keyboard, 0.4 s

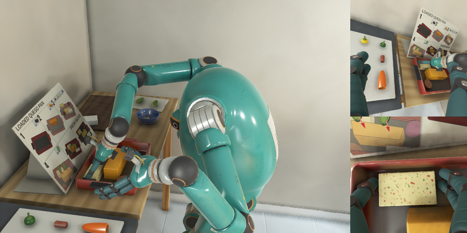R -291 792 1090, -49 87 7, 13 0 99, 102, tips 0 -60 146, 12 58 147, -12 59 147. L -149 570 788, -79 37 48, 32 -41 85, 126, tips 0 75 145, 12 -74 147, -12 -74 147. Base. Camera 824, 2 45 89, 100 -3 0

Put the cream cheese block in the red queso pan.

R> r38 w1
